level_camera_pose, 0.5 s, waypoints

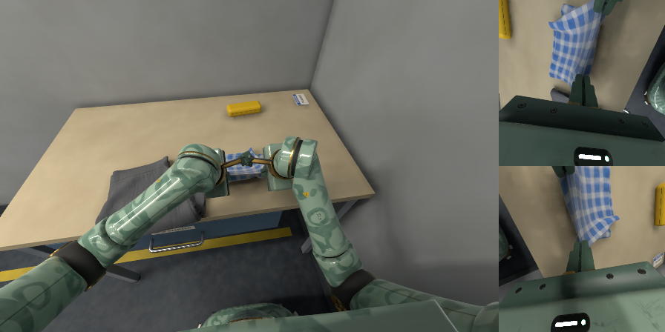R 47 450 331, -22 86 47, -13 -50 86, 2. L -68 448 316, 13 84 52, 13 51 -85, 2. Base. Head -6 52. Camera 1318, 0 78 62, 100 0 0
R512613333478586547487450586002 L483612329513584552513551415002 B500500500 E500500

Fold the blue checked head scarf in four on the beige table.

R513620325478580556488441580000 L484619322510578561512560421000 B500501500
